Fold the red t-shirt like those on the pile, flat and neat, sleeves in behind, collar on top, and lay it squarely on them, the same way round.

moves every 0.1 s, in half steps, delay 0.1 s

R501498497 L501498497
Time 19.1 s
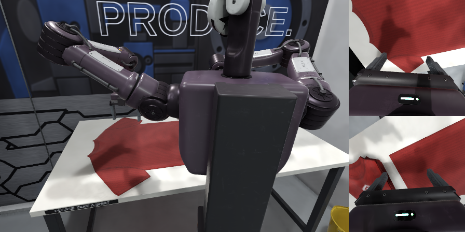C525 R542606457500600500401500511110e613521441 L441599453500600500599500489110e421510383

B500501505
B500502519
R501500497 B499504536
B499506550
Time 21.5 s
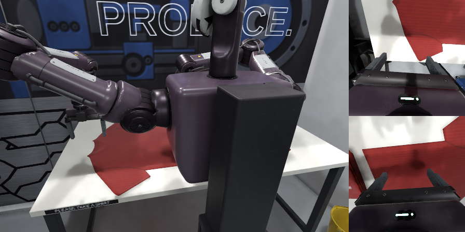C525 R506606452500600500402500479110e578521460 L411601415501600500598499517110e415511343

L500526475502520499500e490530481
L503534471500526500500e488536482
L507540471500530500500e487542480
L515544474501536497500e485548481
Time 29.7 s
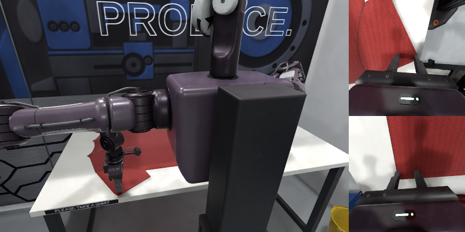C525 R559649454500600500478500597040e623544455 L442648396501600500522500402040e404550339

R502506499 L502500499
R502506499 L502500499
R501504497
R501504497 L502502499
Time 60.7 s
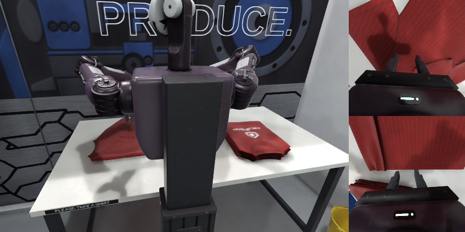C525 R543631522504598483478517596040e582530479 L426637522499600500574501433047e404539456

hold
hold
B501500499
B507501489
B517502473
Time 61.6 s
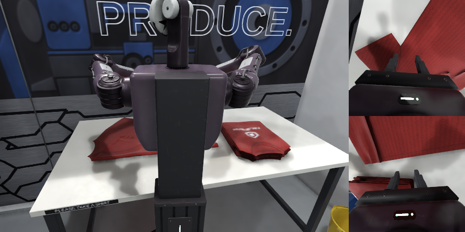C525 R557632527502598482490518598040e589530480 L441637543500600500565500424047e410540476

L499492489502500499500
hold
L497494490
hold
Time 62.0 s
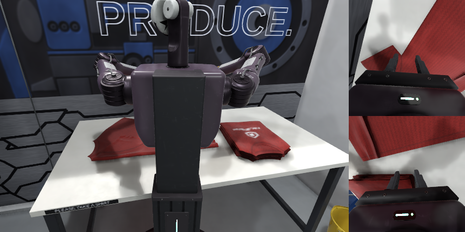C525 R561631527501599483493517598040e593529479 L445636546500600501563501422047e412539484

hold
hold
hold
hold
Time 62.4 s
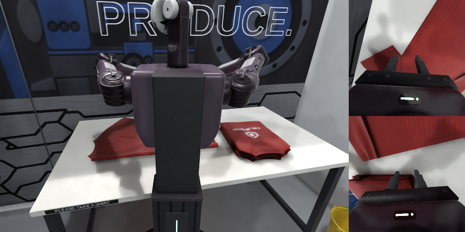C525 R561632528501598482493518598040e592530479 L445637547500600500563500422047e413539484

R491498505503498501500 L485496494500504500497
R482500517 L470500496500506500500
R476500522504498500500 L460502497500508500500
R473500526506496499500 L456500499500510500500
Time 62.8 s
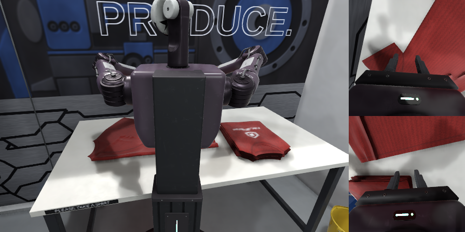C525 R558632530501599484492516598040e591530481 L441637546500600500560500420047e411539483

R471502527504496500500 L454498500500512500500
R472504529504496500500 L452500499500512500500
R471504531507496501500 L451500502500514500500
R471506534507496501500 L451500506500514500497
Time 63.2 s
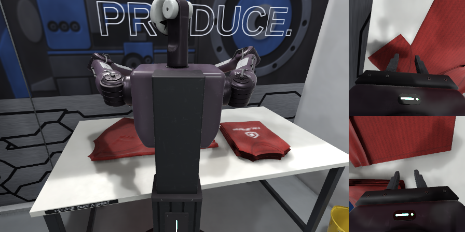C525 R552632537502599488489512599040e584531484 L430637547500600500552500415044e407539481

R471508534507494501500 L453502510500514500500
R471508534507494501500 L454504511500514500500
R471510531507496501500 L454504511501514502500e506516506
R473510530505496502500 L457504514501516502500e507524508
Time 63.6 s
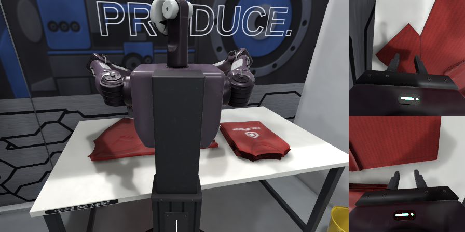C525 R545634545502600493485508599040e577533487 L419638550500600500543500410041e405540480

R476512531505496502500 L462504514500514500500e510528510
R477514528505496502500 L467506515500514500500
R479516528505494502500 L470508516500514500500
R481518524505496502500 L474506519501512502500
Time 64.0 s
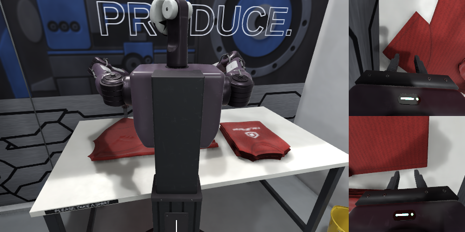C525 R539638552501600496482504598040e570537490 L411640553500600500532500405041e406544482

R486520521504496500500 L477512517501510502500
R487524518504496500500 L483516518500510500500e547542524
R488524516 L484520518500510500500e555548525
R492520511503498501500 L490514515503508501500e548544522
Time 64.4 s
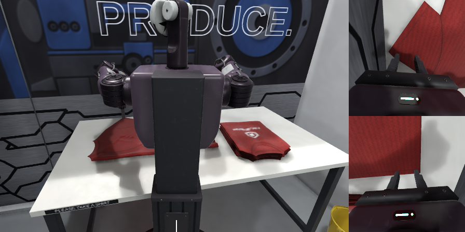C525 R535643557501600499479501598040e563542492 L406643558500600500524499403041e413549485

R497508506 L497506506e533528514
Le518518508
L502496492500500500500
hold
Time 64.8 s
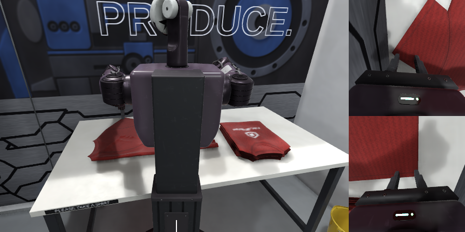C525 R534645559500600500478500598040e560545492 L404645561500600501522500402041e418554487

hold
hold
hold
R503500494 L503498489
L505496488
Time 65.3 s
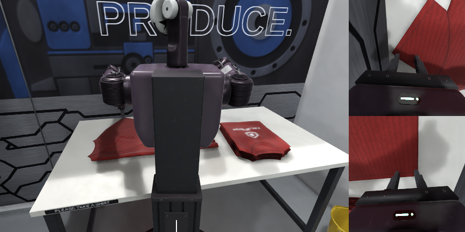C525 R534645559500600500478500598040e560545492 L404645561500600500521500402041e419554488

R504498495
hold
L502498492
hold
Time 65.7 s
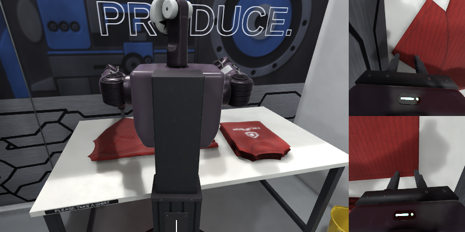C525 R535645559500600500478500598040e561545492 L405645560500600500521500402041e417554487

hold
R503502496 L502502495
R502506499 L502506495
R502510499 L503510496
R502512499 L501510497
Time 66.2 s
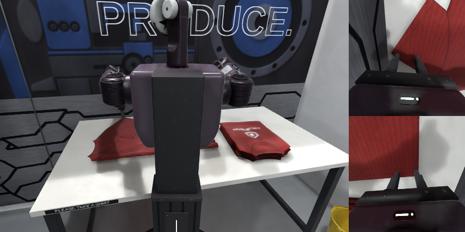C525 R535646559500600500478500598040e560545492 L405646560500600500522500402041e418555487

R504512500 L503510496
R504510500 L503508496501498502500
R503510501 L503508496
R502508499 L503506496
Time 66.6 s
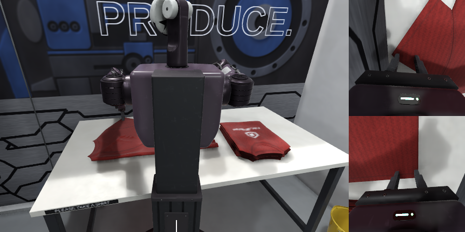C525 R535649560500600500478500598040e559548493 L405649561500600500522500402041e422558488

R503504496
hold
L501496490500500500500
hold
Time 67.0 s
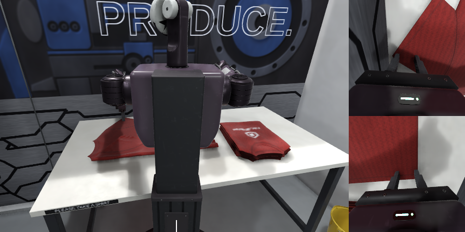C525 R535650560500600500478500598040e558549493 L405650562500600500522500402041e424560489

hold
hold
R503502496 L502500492
R503506496
R502508495 L502500492
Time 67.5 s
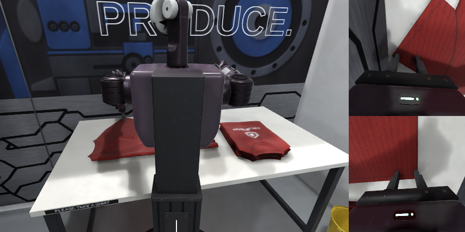C525 R535650560500600500478500598040e558549493 L404650562500600500522500402041e424560489

R502506495 L502500492
R502508495 L502502492
R502510495 L503502494500500500497
R502508495 L503502494
